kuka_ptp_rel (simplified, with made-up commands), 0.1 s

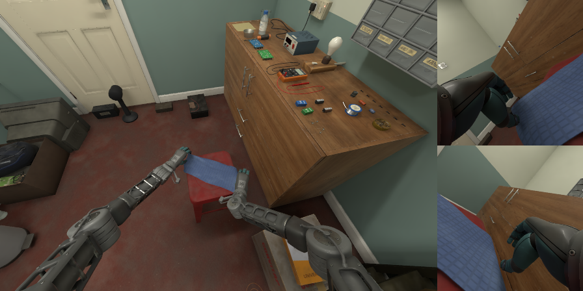R joints 49 10 -107 58 -22 -66 121, 608 -68 483, 54 -13 -83, 83 -9 55, 40, tips 16 19 124, 21 75 125, 4 75 125, -12 75 122. L joints 37 26 -62 39 36 17 15, 697 270 490, 55 -13 -82, -77 30 -56, 40, tips 15 -19 124, 21 -74 125, 4 -74 126, -12 -75 122. Torso joints 167. Base. Head 8 55. Camera 231 10 1320, 57 8 -82, 14 -99 0

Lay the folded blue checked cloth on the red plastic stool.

R: PTP_REL {A1 1.77, A2 2.09, A3 0.18, A4 4.72, A5 2.83, A6 -0.87, A7 -2.38}
L: PTP_REL {A1 -0.73, A2 2.68, A3 1.49, A4 5.78, A5 0.73, A6 -4.76, A7 -1.05}
SET_torso({t1 1.7})
